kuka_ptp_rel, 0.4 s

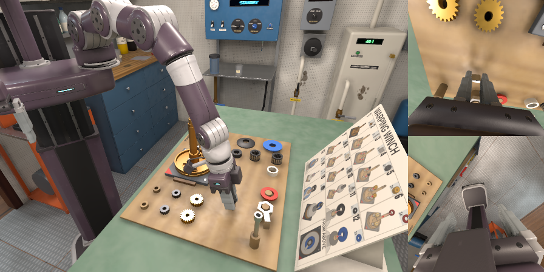R joints -23 9 24 117 0 30 23, 344 -67 292, 0 0 -100, 0 -100 0, 94. L joints 20 77 7 67 -17 18 36, 556 386 48, 18 16 -97, -64 77 1, 21. Torso joints 921. Base. Camera 910 112 548, -74 41 -53, 50 87 -3

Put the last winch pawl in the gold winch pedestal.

R: PTP_REL {A1 -0.03, A2 0.08, A3 -0.03, A4 -0.10, A5 -0.01, A6 0.07, A7 0.04}
L: PTP_REL {A1 -3.75, A2 -15.52, A3 9.52, A4 14.64, A5 -13.75, A6 1.78, A7 26.16}
L: GRIP(0.2)
